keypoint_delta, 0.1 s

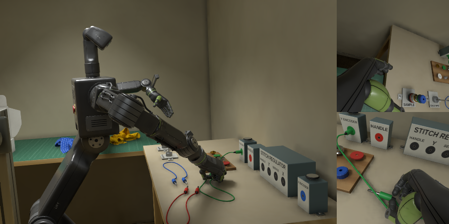R 149 470 1343, -2 89 45, 100 0 6, 2, tips 18 35 105, 19 59 106, 7 43 73, -10 40 66, -21 39 59. L -45 277 2050, 3 51 -86, -83 -47 -30, 96, tips 15 12 123, 21 -106 124, 4 -106 125, -13 -107 122, -28 -104 102. Base. Camera 471, -1 14 99, 100 5 0

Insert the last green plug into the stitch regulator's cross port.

R500505506493500499505500500t500496502i499505502m500500501r500500501l500500501 L500500500 B500500500
